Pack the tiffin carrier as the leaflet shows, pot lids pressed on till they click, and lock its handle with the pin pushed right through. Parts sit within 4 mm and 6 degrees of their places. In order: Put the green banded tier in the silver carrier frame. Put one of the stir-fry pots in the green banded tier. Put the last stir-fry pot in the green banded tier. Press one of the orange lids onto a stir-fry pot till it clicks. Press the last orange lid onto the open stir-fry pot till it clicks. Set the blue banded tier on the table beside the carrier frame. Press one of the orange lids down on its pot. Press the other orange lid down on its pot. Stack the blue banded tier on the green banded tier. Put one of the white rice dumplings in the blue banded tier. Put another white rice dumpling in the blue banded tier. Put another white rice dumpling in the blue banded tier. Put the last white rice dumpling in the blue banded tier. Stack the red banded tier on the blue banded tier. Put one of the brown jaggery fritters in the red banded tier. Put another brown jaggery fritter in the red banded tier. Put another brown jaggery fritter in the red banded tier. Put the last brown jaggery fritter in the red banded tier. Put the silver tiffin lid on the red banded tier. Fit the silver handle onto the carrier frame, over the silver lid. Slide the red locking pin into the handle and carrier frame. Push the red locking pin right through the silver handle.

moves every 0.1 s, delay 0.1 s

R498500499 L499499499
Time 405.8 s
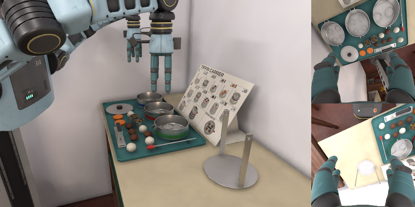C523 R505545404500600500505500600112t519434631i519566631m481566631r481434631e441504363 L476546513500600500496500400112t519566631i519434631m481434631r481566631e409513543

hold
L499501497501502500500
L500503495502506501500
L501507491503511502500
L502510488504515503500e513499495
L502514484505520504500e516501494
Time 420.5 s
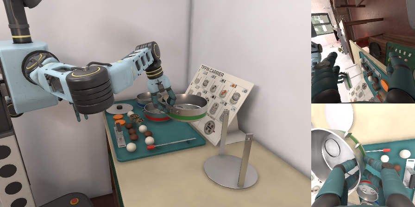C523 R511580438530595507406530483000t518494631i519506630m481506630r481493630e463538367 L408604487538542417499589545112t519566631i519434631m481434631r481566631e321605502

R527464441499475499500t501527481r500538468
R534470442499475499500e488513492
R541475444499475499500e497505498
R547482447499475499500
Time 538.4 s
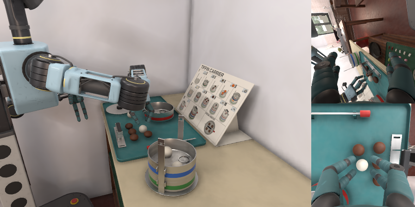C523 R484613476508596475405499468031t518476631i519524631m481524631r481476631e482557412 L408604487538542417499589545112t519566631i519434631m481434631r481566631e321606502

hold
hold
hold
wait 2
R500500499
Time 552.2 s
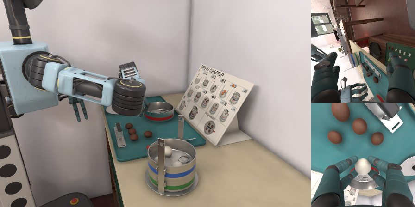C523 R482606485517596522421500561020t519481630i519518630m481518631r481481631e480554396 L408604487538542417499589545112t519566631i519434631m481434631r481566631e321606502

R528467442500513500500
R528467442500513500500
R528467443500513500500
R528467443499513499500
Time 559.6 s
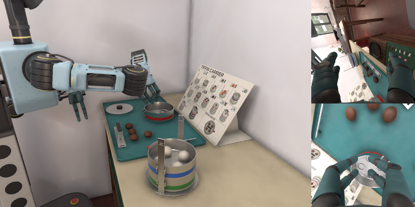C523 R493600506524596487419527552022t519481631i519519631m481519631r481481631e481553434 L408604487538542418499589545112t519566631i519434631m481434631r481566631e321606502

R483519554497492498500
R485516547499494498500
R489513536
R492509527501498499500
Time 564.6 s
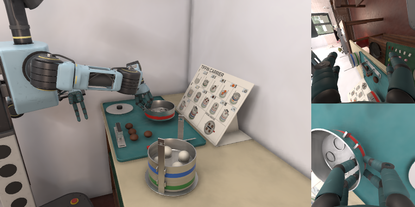C523 R488614518528595488413530540000t518494630i519506630m481506630r481494631e474557448 L408604487538542417499589545112t519566631i519434631m481434631r481566631e321606502

R502461439499488500500
R502461438499488500500
R502461437498488500500
R502461437498488500500
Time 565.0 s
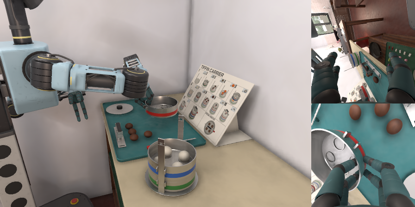C523 R489602499530595493409530529000t518494630i519506630m481506630r481494631e482553428 L408604487538542417499589545112t519566631i519434631m481434631r481566631e321606502

R502461438498488500500
R502461438499488500500
R502461438499487500500
R502461438499487500500m500464471r500539466
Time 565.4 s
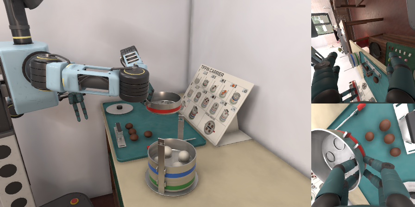C523 R490590479530595497406531516000t518494630i519506630m481506630r481494631e483548406 L408604487538542417499589545112t519566631i519434631m481434631r481566631e321606502

R502461438498487500500
R502463437498488499500
R503465436499488499500
R502469434499488499500
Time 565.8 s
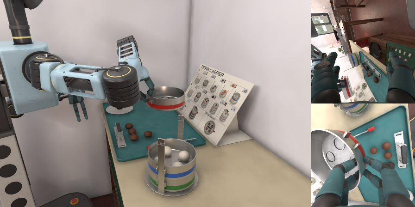C523 R491578459531595501405531502000t518494630i519506630m481506630r481494631e476542385 L408604487538542417499589545112t519566631i519434631m481434631r481566631e321606502

R502473433499487500500
R502478431499487500500
R502482430499487500500e433498449
R502487429499488499500
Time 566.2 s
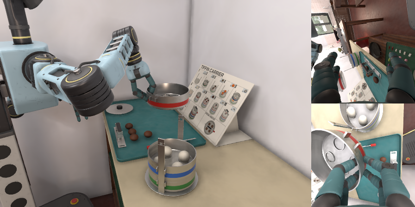C523 R492569438530595505406531488000t518494630i519506630m481506630r481494631e459538364 L408604487538542417499589545112t519566631i519434631m481434631r481566631e321606502

R502491429500488499500
R502495430500489499500
R502497432500490499500
R501499439499493499500
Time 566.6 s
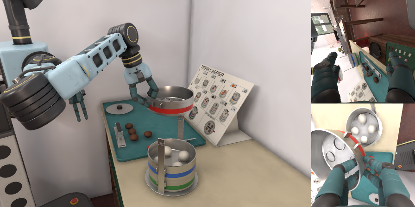C523 R494566415529595510408531475000t518494630i519506630m481506630r481494631e436539351 L408604487538542417499589545112t519566631i519434631m481434631r481566631e322606502

R501502448499495500500e461508493
R500506462e472509497
R500509475
R500508486
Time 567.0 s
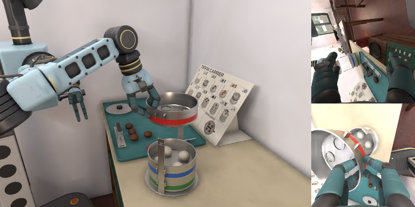C523 R494567397528595512410531468000t518494630i519506630m481506630r481494631e422542348 L408604486538542417499589545112t519566631i519434631m481434631r481566631e322606502

hold
hold
R499499501500500499500
hold
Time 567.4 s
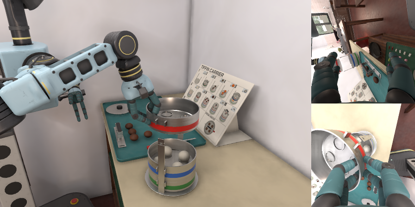C523 R495569393528595511410530468000t518494630i519506630m481506630r481494631e419542348 L408604487538542417499589545112t519566631i519434631m481434631r481566631e322607502

hold
R499502501500500498500
R499506502
R499512502
R499516502
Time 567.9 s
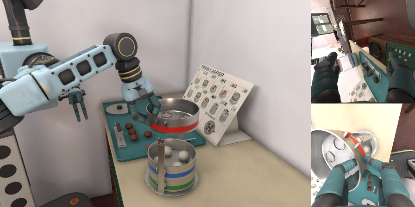C523 R495570393529595511411531468000t518494630i519506630m481506630r481494631e418543348 L408604486538542417499589545112t519566631i519434631m481434631r481566631e322607502

R499519501
R499520501
R498520501
R498521500
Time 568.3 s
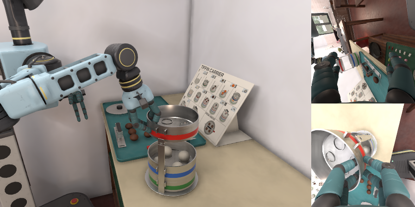C523 R495577394529595511411531468000t518494630i519506630m481506630r481494631e416543348 L408604486538542418499589545112t519566631i519434631m481434631r481566631e322607502

R499524501e494504501
R499529501e493504500
R499531501t501526482i499464470m499464472r499539465e493504500
R498531500
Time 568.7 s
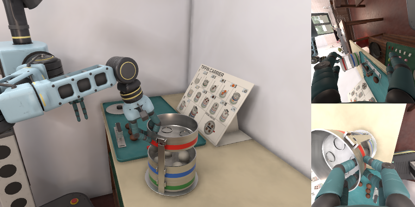C523 R495586394529595511411531468000t518494630i519506630m481506630r481494631e415543348 L408604486538542417499589545112t519566631i519434631m481434631r481566631e321606502

R499527500
R499523500
R499517501
R499511501
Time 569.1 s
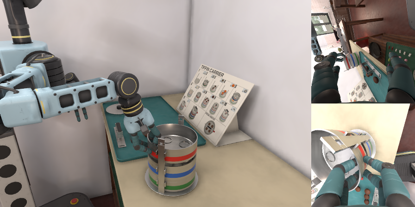C523 R495595393529595511411531468000t519494630i519506630m481506630r481494631e413543348 L408604486538542418499589545112t519566631i519434631m481434631r481566631e321605502

R499506501
hold
hold
hold
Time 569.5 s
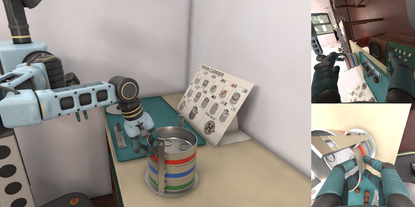C523 R495597394530595511411532468000t519494630i519506630m481506630r481494631e413543348 L408604487538542418499589545112t519566631i519434631m481434631r481566631e321605502

Rt500520488i499471480m499471481r499532476
Rt500507497i500489495m500489495r500512494
Rt500499500i500501500m500501500r500499500
Rt500497500i500503500m500503500r500497500
Rt500496500i500505500m500505500r500496500
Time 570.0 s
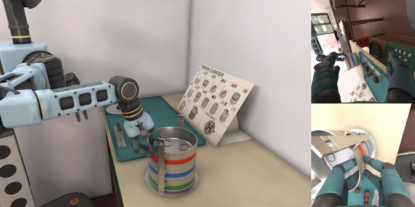C523 R495597394530595511411532468000t518492631i519507630m481507630r481492631e413543348 L408604486538542418499589545112t519566631i519434631m481434631r481566631e321605502

Rt500494499i500508500m500508500r500493499
Rt500494500r500493500
Ri500504501m500504501r500496500
R499498501t500499501
